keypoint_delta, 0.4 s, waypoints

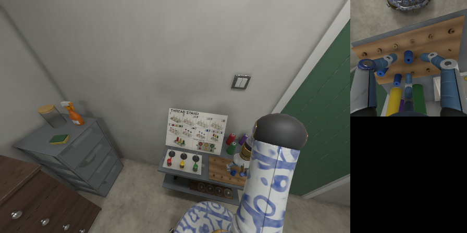R 374 715 338, 0 100 -1, -55 1 84, 58, tips 0 -36 146, 32 18 146, -32 19 147. Base. Camera 785, 0 65 76, 100 0 0

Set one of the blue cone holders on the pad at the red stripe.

R500505500488500518512500482t500509500i492495500m509495499
